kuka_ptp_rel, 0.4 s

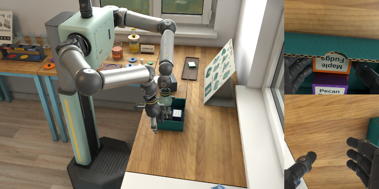R joints 103 51 -113 117 -70 -5 55, 502 -248 955, 15 3 -99, -14 99 1, 54, tips 0 -36 145, 23 34 147, 0 35 147, -23 35 147. L joints 86 6 -113 88 -66 -7 91, 489 -7 828, 6 1 -100, -15 99 0, 67, tips 0 44 145, 23 -41 147, 0 -41 147, -23 -41 147. Torso joints 777. Base. Camera 795 -1232 1913, -28 75 -60, 95 32 -3

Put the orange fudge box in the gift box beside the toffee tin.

L: GRIP(73.4)
L: SET_thumb({thumb_x 0.0, thumb_y 4.9, thumb_z 0.1})
L: SET_index({index_x 0.0, index_y -4.4, index_z 0.0})
L: SET_middle({middle_x 0.0, middle_y -4.5, middle_z 0.0})
L: SET_ring({ring_x 0.0, ring_y -4.6, ring_z 0.0})
